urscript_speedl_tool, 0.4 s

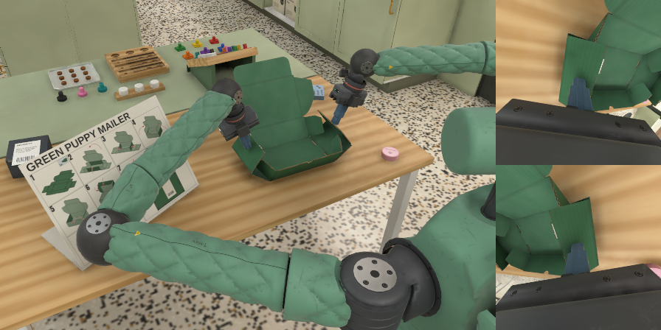R 294 804 1242, -32 94 -9, 85 33 42, 0. L 0 804 1106, 27 94 19, 87 -32 38, 0. Base. Camera 910, 0 62 78, 100 0 0

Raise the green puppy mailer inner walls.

speedl(in_tool([-0.008, -0.130, 0.040, 0.15, 0.12, -0.05]), a=5) # right
rq_move(255) # right
speedl(in_tool([-0.010, 0.129, 0.038, -0.15, 0.11, 0.04]), a=5) # left
rq_move(255) # left
set_base([0.000, 0.000, 0.000])
